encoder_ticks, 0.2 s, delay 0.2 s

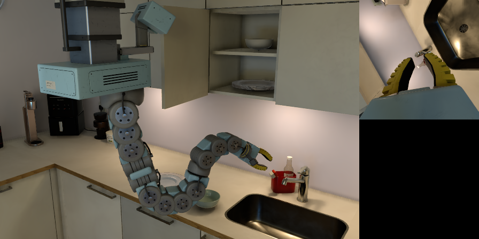R joints 38 6 3 36 11 -35 -88, 614 -341 1229, 73 -43 -53, -46 26 -84, 27. Torso joints 432. Base. Camera -694 -892 1789, 76 60 -26, 62 -79 -1
2480,2115,2082,2459,2178,1653,1049,27,432,0,0,2048

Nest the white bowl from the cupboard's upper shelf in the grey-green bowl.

2480,2112,2083,2458,2178,1658,1048,26,476,0,0,2048
